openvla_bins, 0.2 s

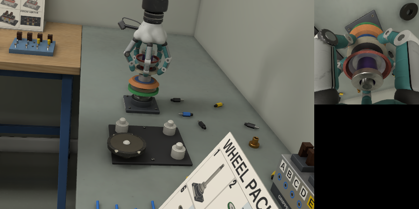R -34 -117 1209, -14 89 44, 94 -1 33, 72, tips 0 -44 146, 43 -14 146, 27 36 146, -25 35 146, -41 -13 146. Base. Camera 1384, 14 -89 -43

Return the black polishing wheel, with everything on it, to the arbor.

127 135 131 128 128 128 92 128 128 128 128 128 128 128 128 128 128 128 128 128 128 128 128 128 128
